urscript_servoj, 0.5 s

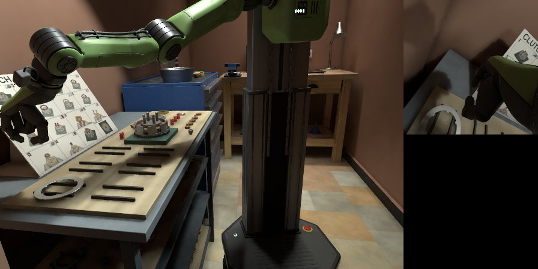R joints 36 52 41 -81 75, 403 -733 945, -6 -5 -100, -32 -94 6, 12, tips 17 28 106, 17 66 107, 7 43 74, -10 40 66. Torso joints 762. Base. Camera 951 -384 1121, -95 5 -31, 7 100 -5
servoj([0.6273, 0.9082, 0.7206, -1.4179, 1.3044])
rq_move(224)
set_thumb([0.017, 0.028, 0.106])
set_index([0.017, 0.066, 0.107])
set_middle([0.007, 0.043, 0.074])
set_ring([-0.010, 0.040, 0.066])
set_torso([0.762])
set_base([0.000, 0.000, 0.0000])

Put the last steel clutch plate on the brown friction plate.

servoj([0.6256, 0.9102, 0.7329, -1.4275, 1.3041])
rq_move(225)
set_torso([0.741])
